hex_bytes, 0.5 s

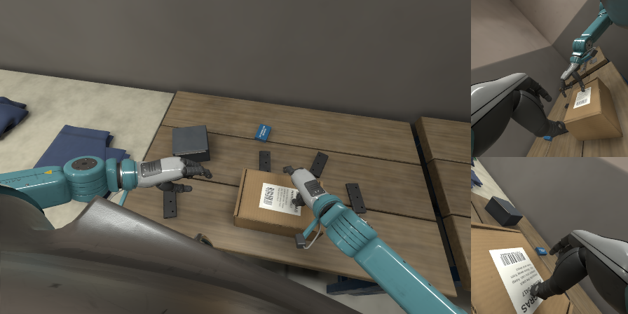R 153 585 282, -12 91 39, -27 -41 87, 49, tips 15 4 125, 15 91 125, 6 44 74. L -90 496 250, 55 82 17, -78 58 -24, 32, tips 15 -14 124, 15 -79 125, 7 -43 74. Base. Head 23 57. Camera 711, 0 84 54, 100 0 0

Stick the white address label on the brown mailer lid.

5A573D4298008008007827FB814801800800800800800800800800800800800800A9E800800800800800800800800800800800800800800
